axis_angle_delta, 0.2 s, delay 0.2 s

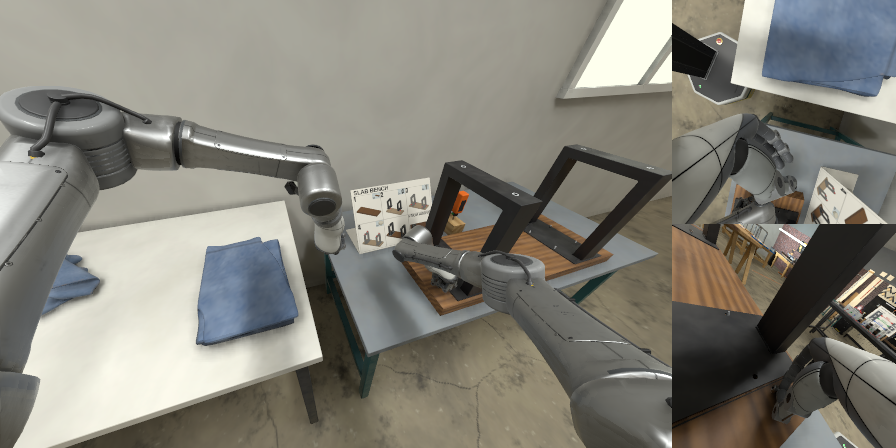R 654 -421 710, -7 -8 -99, -63 -77 10, 0, tips 19 44 122, 20 58 124, 7 47 70, -11 45 62. L 627 -23 1022, 79 -36 -49, 45 -20 87, 18, tips 16 -33 134, 26 -68 135, 7 -68 135, -11 -44 72. Base. Head -2 37. Camera 144 -4 1422, 79 -3 -61, -4 -100 0

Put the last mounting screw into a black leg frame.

right position: 0.1 0.0 1.1; thumb: 0.0 0.2 -0.1; index: 0.1 -0.2 -0.1; middle: 0.0 0.0 0.3; ring: 0.0 0.0 0.2
left position: 0.0 0.0 0.0; thumb: 0.0 0.0 0.0; index: 0.0 -0.1 0.0; middle: 0.0 -0.1 0.0; ring: 0.0 0.0 0.0
base: 0.0 0.0 0.0
